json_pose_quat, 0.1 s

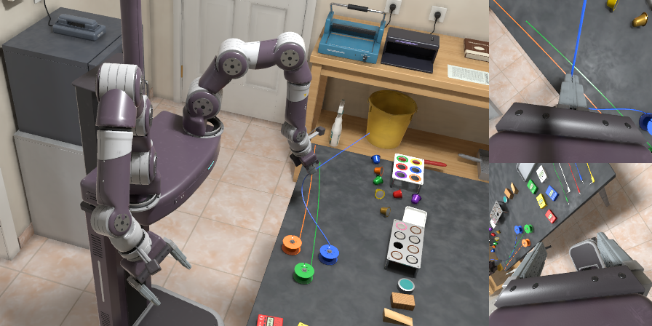R 288 -398 1107, 43 27 -86, -24 -88 -40, 94. L 380 390 927, 26 41 -88, 78 -62 -6, 0. Base. Camera 723 -1111 2082, -29 74 -60, 90 42 8
{"right": {"position": [0.288, -0.398, 1.107], "rotation": [0.176, -0.950, 0.165, -0.198], "gripper": 0.094}, "left": {"position": [0.380, 0.390, 0.927], "rotation": [0.134, -0.877, -0.412, -0.209], "gripper": 0.000}, "base": [0.000, 0.000, 0.000]}

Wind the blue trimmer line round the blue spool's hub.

{"right": {"position": [0.288, -0.397, 1.107]}, "left": {"position": [0.364, 0.354, 0.944], "rotation": [0.140, -0.916, -0.286, -0.243]}, "base": [0.000, 0.000, 0.001]}
